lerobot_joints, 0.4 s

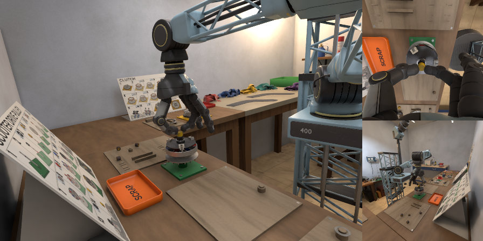R joints -27 65 -96 115 65 84 104, 539 -291 118, 0 0 -100, -98 20 -1, 10, tips 0 -20 158, 30 95 176, 0 13 159, -30 95 176. Torso joints 390. Base. Camera 950 187 321, -64 -73 -26, -73 67 -9
{"j1.pos": -27.2, "j2.pos": 64.6, "j3.pos": -95.5, "j4.pos": 114.7, "j5.pos": 64.9, "j6.pos": 84.1, "j7.pos": 104.2, "grip.pos": 7, "thumb_x.pos": 0.0, "thumb_y.pos": -19.9, "thumb_z.pos": 157.8, "index_x.pos": 30.3, "index_y.pos": 94.8, "index_z.pos": 176.4, "middle_x.pos": 0.0, "middle_y.pos": 13.3, "middle_z.pos": 159.2, "ring_x.pos": -30.3, "ring_y.pos": 94.7, "ring_z.pos": 176.5, "t1.pos": 390.0, "forward.pos": 0.0, "left.pos": 0.0, "turn_left.pos": 0.0}

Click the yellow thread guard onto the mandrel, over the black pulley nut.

{"j1.pos": -27.0, "j2.pos": 65.7, "j3.pos": -94.7, "j4.pos": 115.1, "j5.pos": 66.0, "j6.pos": 83.9, "j7.pos": 103.8, "grip.pos": 0, "thumb_x.pos": 0.0, "thumb_y.pos": -7.2, "thumb_z.pos": 151.0, "index_x.pos": 30.3, "index_y.pos": 94.6, "index_z.pos": 176.2, "middle_x.pos": 0.0, "middle_y.pos": -5.4, "middle_z.pos": 148.9, "ring_x.pos": -30.3, "ring_y.pos": 95.4, "ring_z.pos": 176.4, "t1.pos": 388.4, "forward.pos": 0.0, "left.pos": 0.0, "turn_left.pos": 0.0}
